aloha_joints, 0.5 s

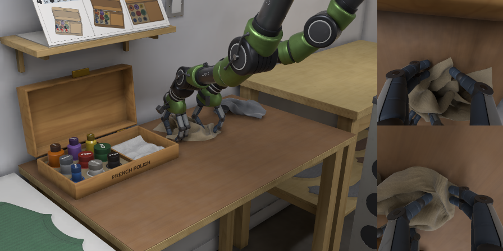R joints -22 28 39 21 -31 148, 603 15 836, -1 -1 -100, -77 -64 1, 31, tips 0 -24 144, 12 24 146, -12 25 146. L joints -9 21 49 -15 -31 -158, 632 151 837, 2 0 -100, 100 5 2, 36, tips 0 27 145, 12 -27 146, -12 -27 146. Torso joints 802. Base. Camera -584 1125 1527, 70 -60 -39, -65 -76 1
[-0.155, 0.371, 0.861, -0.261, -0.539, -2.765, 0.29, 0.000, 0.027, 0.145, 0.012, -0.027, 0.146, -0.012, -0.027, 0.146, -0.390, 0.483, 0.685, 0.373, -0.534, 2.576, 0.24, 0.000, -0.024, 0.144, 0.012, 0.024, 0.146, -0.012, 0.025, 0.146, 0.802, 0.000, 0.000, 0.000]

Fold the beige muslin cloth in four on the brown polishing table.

[-0.155, 0.370, 0.853, -0.274, -0.524, -2.751, 0.30, 0.000, 0.027, 0.146, 0.012, -0.028, 0.147, -0.012, -0.027, 0.147, -0.390, 0.486, 0.674, 0.376, -0.528, 2.574, 0.43, 0.000, -0.036, 0.146, 0.012, 0.034, 0.147, -0.012, 0.034, 0.147, 0.802, 0.000, 0.000, 0.000]
